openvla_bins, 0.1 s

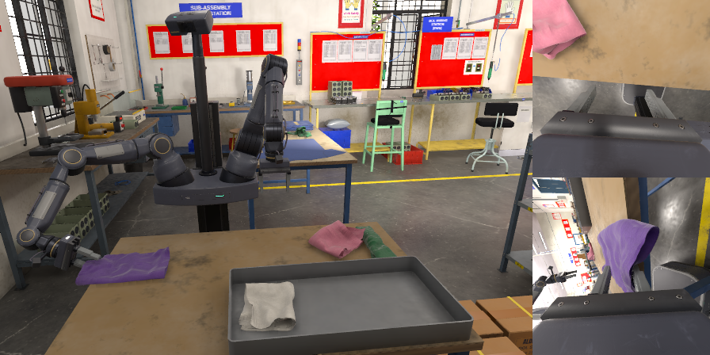R -590 291 1181, 92 38 7, -38 87 31, 37. L 33 46 1337, 2 95 32, -100 5 -8, 90. Base. Camera 665, -3 -95 -32

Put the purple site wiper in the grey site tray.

127 130 129 128 127 128 73 128 128 128 128 128 128 208 128 128 128
